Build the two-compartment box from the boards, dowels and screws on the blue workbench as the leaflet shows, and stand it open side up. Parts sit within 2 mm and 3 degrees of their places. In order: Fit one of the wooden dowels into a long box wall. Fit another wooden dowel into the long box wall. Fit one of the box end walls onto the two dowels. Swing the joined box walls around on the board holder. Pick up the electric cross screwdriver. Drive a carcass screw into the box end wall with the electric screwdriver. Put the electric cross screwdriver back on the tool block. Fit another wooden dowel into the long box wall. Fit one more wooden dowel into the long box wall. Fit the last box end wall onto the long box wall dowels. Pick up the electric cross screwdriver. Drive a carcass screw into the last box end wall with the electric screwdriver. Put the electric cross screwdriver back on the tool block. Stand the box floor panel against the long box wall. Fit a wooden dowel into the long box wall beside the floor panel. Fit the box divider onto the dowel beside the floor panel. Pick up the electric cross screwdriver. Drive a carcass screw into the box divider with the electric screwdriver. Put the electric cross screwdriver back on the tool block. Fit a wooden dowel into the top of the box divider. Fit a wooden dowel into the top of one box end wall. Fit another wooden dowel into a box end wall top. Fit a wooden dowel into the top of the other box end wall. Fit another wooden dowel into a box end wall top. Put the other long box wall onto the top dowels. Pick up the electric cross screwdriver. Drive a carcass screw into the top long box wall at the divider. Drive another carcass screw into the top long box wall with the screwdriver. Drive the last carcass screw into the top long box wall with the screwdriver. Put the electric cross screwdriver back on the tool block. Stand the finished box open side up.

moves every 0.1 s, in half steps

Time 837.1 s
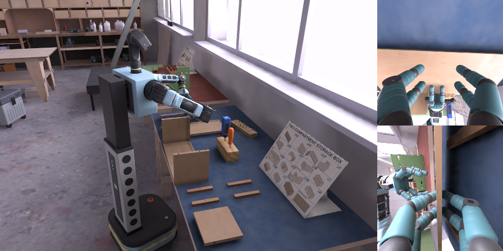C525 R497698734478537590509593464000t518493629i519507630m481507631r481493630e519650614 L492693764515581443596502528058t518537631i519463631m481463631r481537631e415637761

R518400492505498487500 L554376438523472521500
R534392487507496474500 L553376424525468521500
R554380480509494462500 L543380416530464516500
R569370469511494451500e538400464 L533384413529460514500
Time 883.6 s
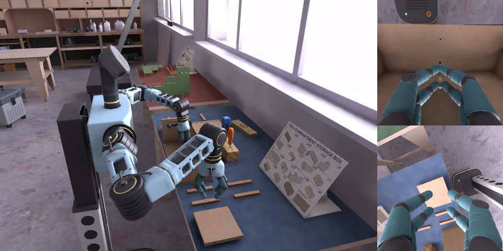C525 R518650442500600501401500510026t518479630i519521631m481521631r481479631e461615394 L493687596508600502478500597000t519505631i519492631m481491632r481510631e427626640

L497596501e505522496
L496592503
L496576503
L496558503
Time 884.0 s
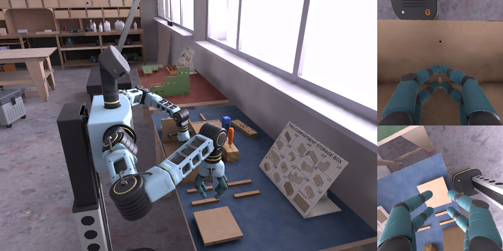C525 R518650442500600501401500510026t518479630i519521631m481521631r481479631e461615394 L493701596508600502478500597000t519505631i519492631m481491632r481510631e428630639

L497536501
hold
hold
hold
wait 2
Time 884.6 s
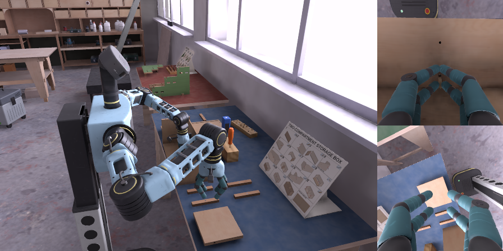C525 R518650442500600501401500510026t518479630i519521631m481521631r481479631e461615394 L493705596508600502478500597000t519505631i519492631m481491632r481510631e428632639

hold
hold
hold
L498500504
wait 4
L496502498500500504500
